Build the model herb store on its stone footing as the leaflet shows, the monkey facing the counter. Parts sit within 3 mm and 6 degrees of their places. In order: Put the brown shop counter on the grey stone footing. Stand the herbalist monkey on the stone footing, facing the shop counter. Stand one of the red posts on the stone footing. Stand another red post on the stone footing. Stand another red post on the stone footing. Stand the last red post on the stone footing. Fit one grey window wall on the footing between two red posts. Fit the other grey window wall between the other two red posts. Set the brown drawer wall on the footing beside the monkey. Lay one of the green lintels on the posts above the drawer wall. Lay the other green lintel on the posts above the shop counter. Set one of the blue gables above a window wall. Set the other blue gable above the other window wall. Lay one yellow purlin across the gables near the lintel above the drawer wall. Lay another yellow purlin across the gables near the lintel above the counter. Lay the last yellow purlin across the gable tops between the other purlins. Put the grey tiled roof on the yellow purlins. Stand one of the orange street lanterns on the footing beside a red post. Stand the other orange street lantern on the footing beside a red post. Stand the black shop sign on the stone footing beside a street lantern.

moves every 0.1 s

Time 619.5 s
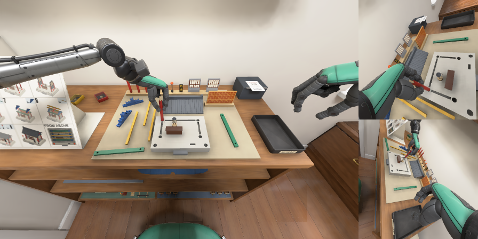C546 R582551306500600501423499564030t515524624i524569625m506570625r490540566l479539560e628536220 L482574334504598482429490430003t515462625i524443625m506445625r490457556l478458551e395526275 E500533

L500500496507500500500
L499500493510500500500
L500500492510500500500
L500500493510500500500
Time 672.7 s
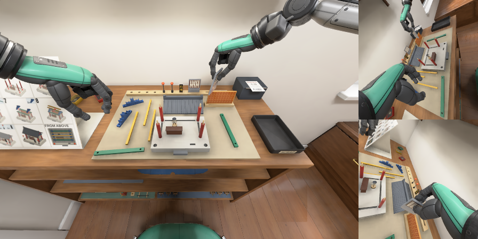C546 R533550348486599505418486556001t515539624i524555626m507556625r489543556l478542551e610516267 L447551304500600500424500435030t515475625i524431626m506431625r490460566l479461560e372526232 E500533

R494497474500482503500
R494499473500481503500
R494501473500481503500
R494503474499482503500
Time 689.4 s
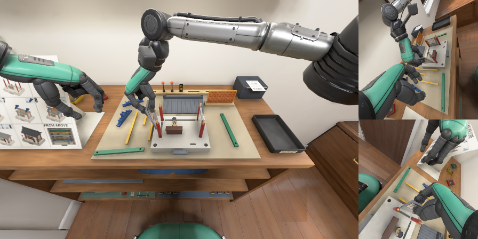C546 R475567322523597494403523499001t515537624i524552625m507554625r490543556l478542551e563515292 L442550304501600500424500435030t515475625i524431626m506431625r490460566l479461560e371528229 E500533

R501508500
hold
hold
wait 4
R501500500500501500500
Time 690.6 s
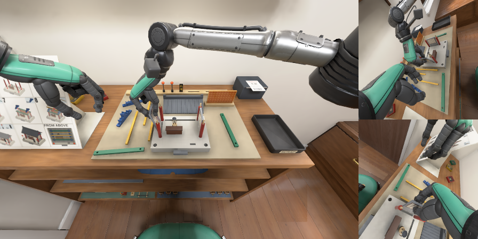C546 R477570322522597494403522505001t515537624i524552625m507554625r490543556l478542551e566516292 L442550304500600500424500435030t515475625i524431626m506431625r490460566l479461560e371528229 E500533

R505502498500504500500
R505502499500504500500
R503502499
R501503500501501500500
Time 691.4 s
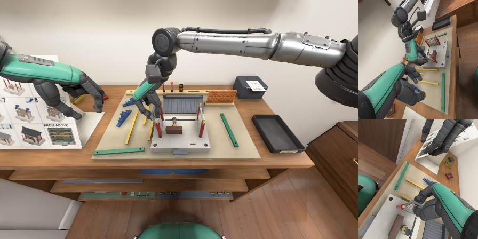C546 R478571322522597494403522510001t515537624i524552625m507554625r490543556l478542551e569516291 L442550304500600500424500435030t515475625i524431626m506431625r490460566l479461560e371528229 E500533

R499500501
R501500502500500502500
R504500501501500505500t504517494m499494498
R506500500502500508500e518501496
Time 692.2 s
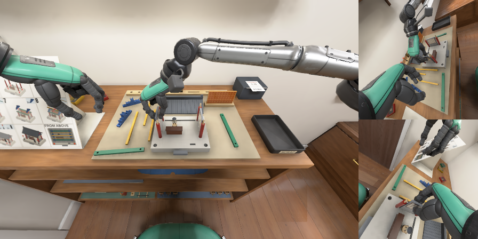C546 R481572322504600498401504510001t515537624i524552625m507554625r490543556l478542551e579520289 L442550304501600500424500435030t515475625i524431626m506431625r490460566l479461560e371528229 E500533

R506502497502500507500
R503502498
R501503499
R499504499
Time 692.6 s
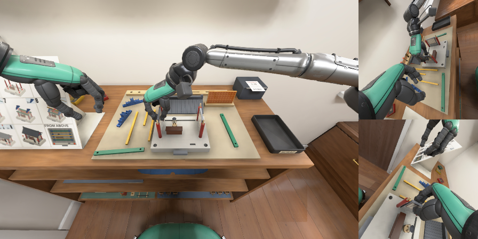C546 R482574321499600500401499511001t515537624i524552625m507554625r490543556l478542551e584522288 L442550304500600500424500435030t515475625i524431626m506431625r490460566l479461560e371528229 E500533

R500503500
hold
hold
Rt504513496i497491496m499495497
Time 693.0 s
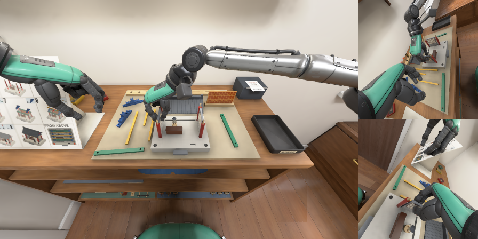C546 R482574321499600500401499511001t515537624i524552625m506554625r490543556l478542551e584522288 L442550304500600500424500435030t515475625i524431626m506431625r490460566l479461560e371528229 E500533

Rt503508498i498494498m500497499
Rt501503499i499498499m500499499
Rt500500499i500501500m500501500
Rt500499500i500501500m500501500
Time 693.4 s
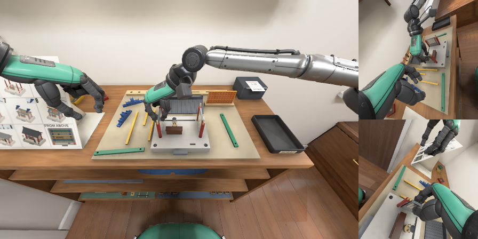C546 R482574321499600500401499511004t515535624i524553625m506555625r490543556l478542551e584522288 L442550304500600500424500435030t515475625i524431626m506431625r490460566l479461560e371528229 E500533

Rt500499500i500502500m500502500
Rt500498500i500502500m500503500
Rt500497500i500504500m500504500
Ri500505500m500504500r500499502l500499501
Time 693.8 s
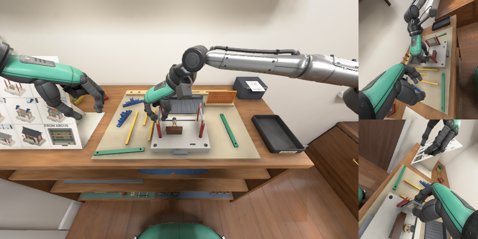C546 R482574321499600500401499511010t515533624i524557625m506559625r490543556l478542551e584522288 L442550304500600500424500435030t515475625i524431626m506431625r490460566l479461560e371528229 E500533

Rt500499500i500505500r500497503l500499504
Rt500501500r500498506l500499503
Rt500501500r500500504l501499505
Ri499500500r500500503
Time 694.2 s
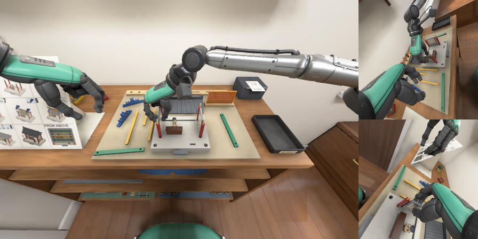C546 R482574321499600500401499511013t515533624i524561625m507561625r490541562l478540556e584522288 L442550304500600500424500435030t515475625i524431626m506431625r490460566l479461560e371528229 E500533

Rr500500502l500500503
Rr500500502l500500502
Rr500500502
R500498499r500500502l501500501
R500490499l501500501
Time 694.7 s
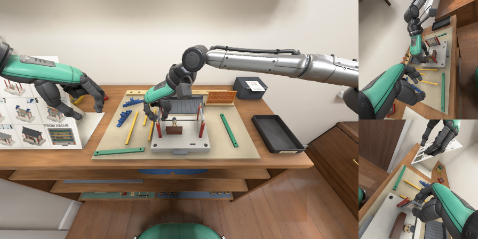C546 R482574321499600500401499511012t515533624i523560625m507561625r490541565l479540559e584522288 L442550304500600500424500435030t515475625i524431626m506431625r490460566l479461560e371528229 E500533

R501480500500501500500t500497500i500503500m500503500r500500502
R505472503500503500500t500495500i500505500m500504500r500499501l500499501
R510469506500507500500m500504500e506483494
R518474511500513500500e513483490
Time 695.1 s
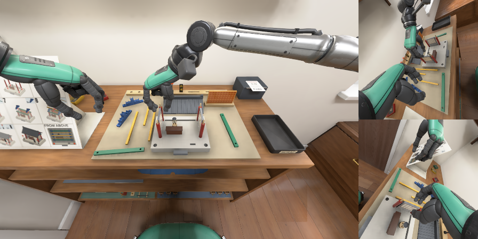C546 R485562323499600500402499518021t515529624i523565625m507565625r490540566l479539560e585518286 L442550304501600500424500435030t515475625i524431626m506431625r490460566l479461560e372528229 E500533

R524482515499517500500e516485488
R529488518499519500500e518489487
R530492519500520500500
R530494519500520500500
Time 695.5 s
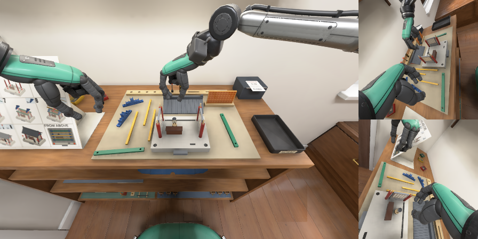C546 R497558331499600500411499545022t515528624i523565625m507566625r490540566l478539560e593513281 L442550304500600500424500435030t515475625i524431626m506431625r490460566l479461560e371528229 E500533

R530495519500519500500
R531497519500519499500
R532498520500520499500
R531498520500520500500e510495490
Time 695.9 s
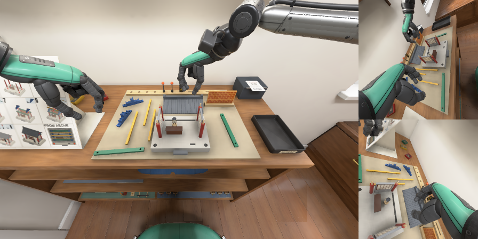C546 R510556339499600500427499569022t515528624i523565625m507566625r490540566l478539560e599512276 L442550304501600500424500435030t515475625i524431626m506431625r490460566l479461560e371528229 E500533

R531499520500519500500e508494491
R531500520500519499500
R532501520500520499500
R531503520500520500500
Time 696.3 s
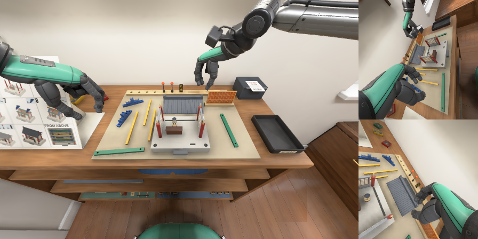C546 R524557348499600500450500587022t515528624i523565625m507566625r490540566l478539560e602510273 L442550304500600500424500435030t515475625i524431626m506431625r490460566l479461560e371528229 E500533

R531503520500520500500
R532505520500519500500e503498496
R531506519500519500500
R531509519500520499500
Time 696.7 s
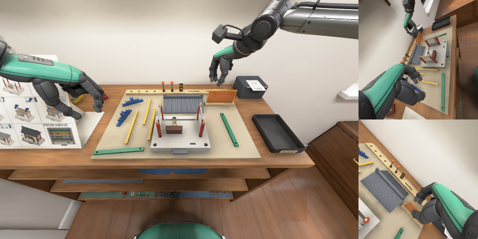C546 R537559356499600500477500597022t515528624i523565625m507566625r490540566l478539560e603509271 L442550304500600500424500435030t515475625i524431626m506431625r490460566l479461560e371528229 E500533

R530511519500519499500
R526516517500516500500
R521520513500512500500
R511520507500507500500
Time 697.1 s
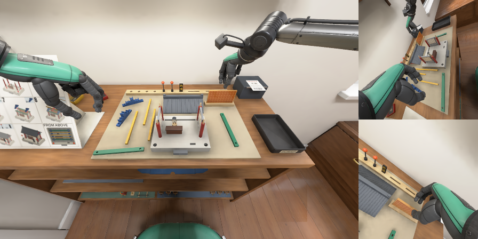C546 R547566363499600500498500600022t515528624i523565625m507566625r490540566l478539560e603512272 L442550304500600500424500435030t515475625i524431626m506431625r490460566l479461560e371528229 E500533

R504517502e499501501
R500510500e499500502
hold
hold
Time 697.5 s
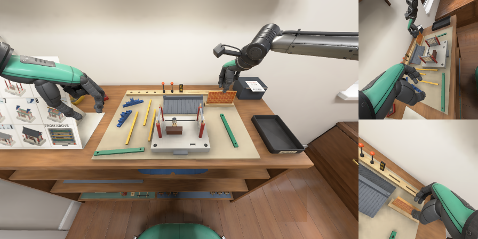C546 R548570363499600500499500600022t515528624i523565625m507566625r490540566l478539560e603513273 L442550304500600500424500435030t515475625i524431626m506431625r490460566l479461560e371528229 E500533

hold
hold
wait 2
R499506499499500500500
R499513500
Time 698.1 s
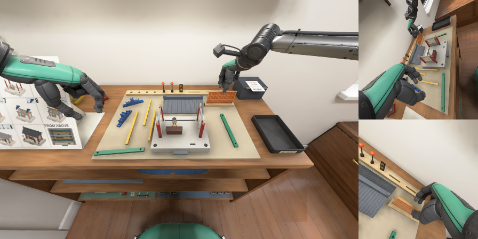C546 R547571363499600499499501600022t515528624i523565625m507566625r490540566l478539560e603513273 L442550304500600500424500435030t515475625i524431626m506431625r490460566l479461560e371528229 E500533

R499516500499499499500
R500515500
R500513500500500500500
R500511500
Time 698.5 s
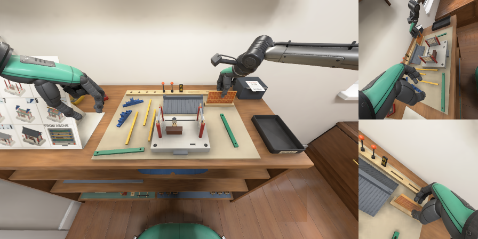C546 R547577363499600499498501600022t515528624i523565625m507566625r490540566l479539560e603516274 L442550304500600500424500435030t515475625i524431626m506431625r490460566l479461560e371528229 E500533

R500506499
hold
hold
Rt500503500i500498500m500497500
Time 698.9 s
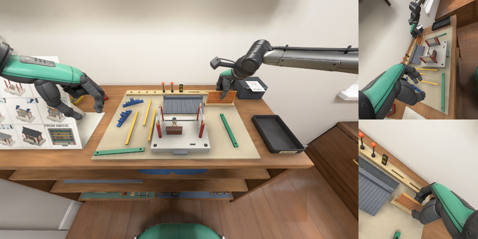C546 R547579363499600499498501600022t515528624i523565625m507565625r490540566l479539560e603516274 L442550304500600500424500435030t515475625i524431626m506431625r490460566l479461560e371528229 E500533

Rt500506500i500495500m500495500
Rm500495500
Rt500505500i500495500m500495500
Rt500504500i500495500m500495500
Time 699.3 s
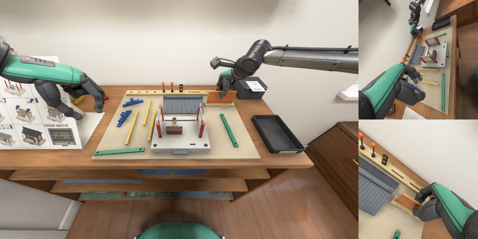C546 R547579363499600499498501600009t515535624i523559625m507559625r490540566l479539560e603516274 L442550304500600500424500435030t515475625i524431626m506431625r490460566l479461560e371528229 E500533

Rt500504500i500495500m500495500
R500500500t500504500i500495500m500495500
Rt500505500i500495500m500494500
Rt500502499i500499499m500499499
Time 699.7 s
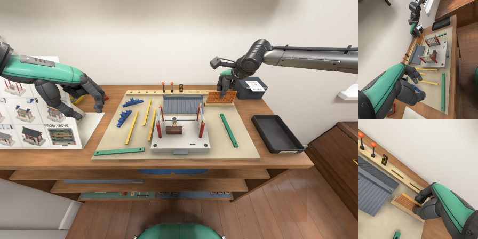C546 R547579363499600499499501600003t515536625i524555626m507554626r490540566l478539560e603516274 L442550304500600500424500435030t515475625i524431626m506431625r490460566l479461560e371528229 E500533

Rt501508497i499497498m499497498r500500499l500501499
Rt501514494i499495497m499495496r500500497l501500497
Rt502517494i498493497m499493496l501501497
Rt502515494r500500497
Rr500500497l501500498
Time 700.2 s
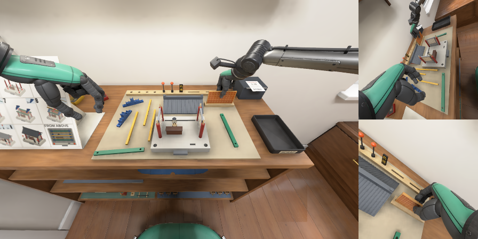C546 R547579363499600499498501600001t515539624i523555625m506555625r490540563l479540557e603516274 L442550304500600500424500435030t515475625i524431626m506431625r490460566l479461560e371528229 E500533

Rl500500498
Rr500500497l500500498
hold
R500498500t501514495r500501497l500501498
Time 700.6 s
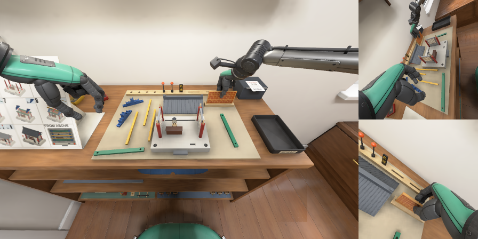C546 R547579363499600499498501600001t515539624i523555625m506555625r490540559l479540554e603516274 L442550304500600500424500435030t515475625i524431626m506431625r490460566l479461560e371528229 E500533

R500493500
R500485500
R499476499r500501498l500501498e500489497
R497469497e498487497
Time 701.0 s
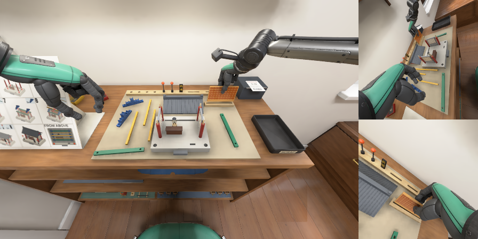C546 R547571363499600499499501600001t515539624i523555625m506555625r490541557l478541552e603514274 L442550304500600500424500435030t515475625i524431626m506431625r490460566l479461560e371528229 E500533

R488462494498500500500e495486499
R479460490496500500500r499502499e490482501
R469464486495500500500
R462472482494500501500
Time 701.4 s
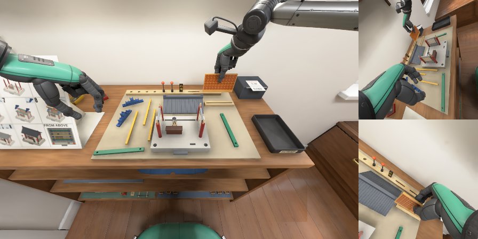C546 R537556358499600493499507600001t515539624i523555625m506555625r490543556l478542551e599507274 L442550304500600500424500435030t515475625i524431626m506431625r490460566l479461560e371528229 E500533

R457482480494500501500
R455490479494500501500
R454498478493500501500e475490511
R454503477493500501500e473492512
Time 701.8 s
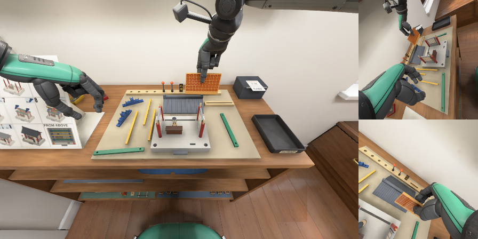C546 R518553348498599484499516599001t515539624i523555625m506555625r490543556l478542551e589502279 L442550304500600500424500435030t515475625i524431626m506431625r490460566l479461560e371528229 E500533

R455508478493500500500e473494511
R457514479494500501500
R468521483496500501500
R481526488497500501500
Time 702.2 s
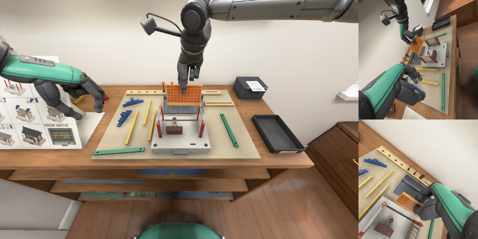C546 R502560340497597477499523597001t515539624i523555625m506555625r490543556l478542551e579502284 L442550304500600500424500435030t515475625i524431626m506431625r490460566l479461560e372528229 E500533

R492527493
R498524496
R500520497e500505502
R501514498e500502501
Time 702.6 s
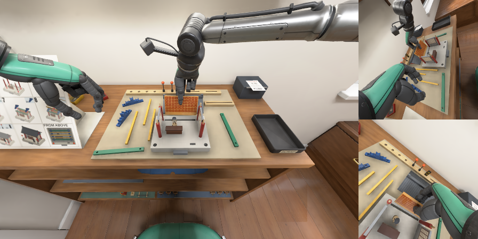C546 R501569338497597476499524597001t515539624i523555625m506555625r490543556l478542551e578505285 L442550304500600500424500435030t515475625i524431626m506431625r490460566l479461560e371528229 E500533

R500507499
hold
hold
hold
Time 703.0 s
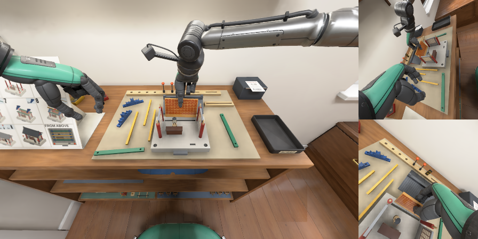C546 R501571339497597476499524597001t515539624i523555625m506555625r490543556l478542551e578506286 L442551304500600500424500435030t515475625i524431626m506431625r490460566l479461560e371528229 E500533

hold
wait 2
R500500499
R499501497501500500500
R499502495
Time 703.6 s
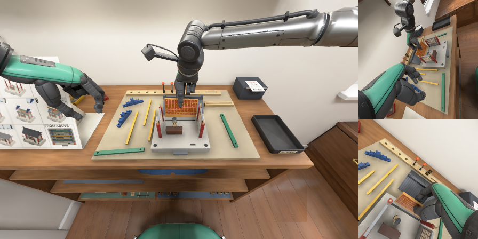C546 R501572338497597477499523597001t515539624i523555625m506555625r490543556l478542551e578506286 L442551304500600500424500435030t515475625i524431626m506431625r490460566l479461560e371528229 E500533

R498502494501500500500
R498501494502500500500
R498501494
R498502496501499501500
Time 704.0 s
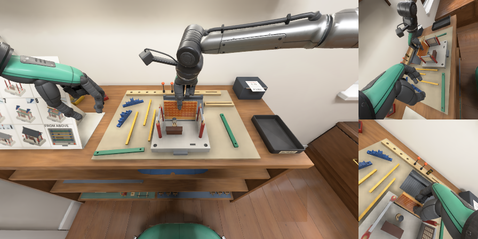C546 R500572336497598479499521598001t515539624i523555625m506555625r490543556l478542551e579506285 L442550304500600500424500435030t515475625i524431626m506431625r490460566l479461560e371528229 E500533

R499503497
R500503499500500500500
R500501501
R500500502
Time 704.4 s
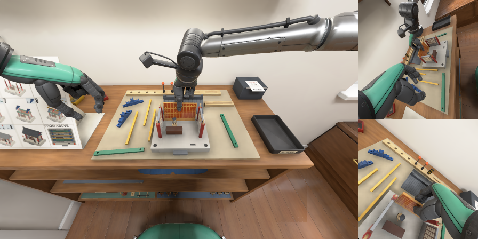C546 R500574335496598479498521598001t515539624i523555625m506555625r490543556l478542551e579506285 L442550304500600500424500435030t515475625i524431626m506431625r490460566l479461560e371528229 E500533

hold
R501501501
R502501500501500500500
R503500498503500500500
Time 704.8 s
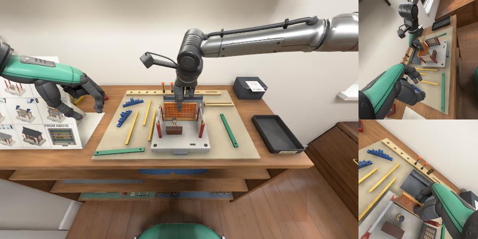C546 R500574336496598479498521598001t515539624i523555625m506555625r490543556l478542551e579506285 L442551304500600500424500435030t515475625i524431626m506431625r490460566l479461560e371528229 E500533

R502500495507500499500
R500500493509500498500
R499501492510500498500
R499501492510500498500e500491496
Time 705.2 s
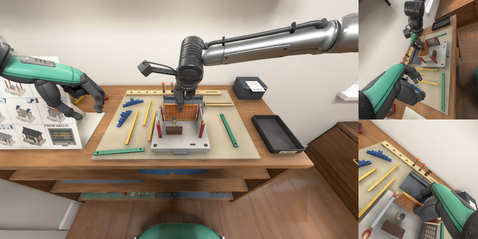C546 R500574334498600491498509600001t515539624i523555625m506555625r490543556l478542551e580504284 L442550304500600500424500435030t515475625i524431626m506431625r490460566l479461560e371528229 E500533

R499501493510500498500e497491497
R499502495507500499500
R499503497
R499504499501500500500
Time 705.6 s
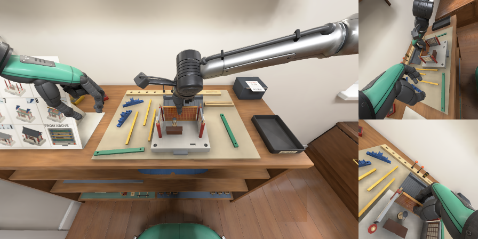C546 R500575332500600501498499600001t515539624i523555625m506555625r490543556l478542551e580502283 L442550304500600500424500435030t515475625i524431626m506431625r490460566l479461560e372528229 E500533

R500503500
R500502500
hold
hold
